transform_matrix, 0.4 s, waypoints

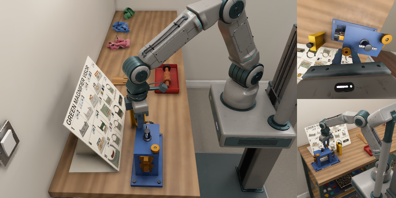R 504 275 1035, 0 0 -100, -29 96 0, 28. Base. Camera 431 913 1684, 4 -76 -65, -100 -4 -2
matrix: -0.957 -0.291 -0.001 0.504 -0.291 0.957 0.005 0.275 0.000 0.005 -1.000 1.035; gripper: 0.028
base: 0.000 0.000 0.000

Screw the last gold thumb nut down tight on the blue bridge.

matrix: -0.957 -0.291 -0.005 0.504 -0.291 0.957 0.004 0.275 0.004 0.005 -1.000 1.027; gripper: 0.000
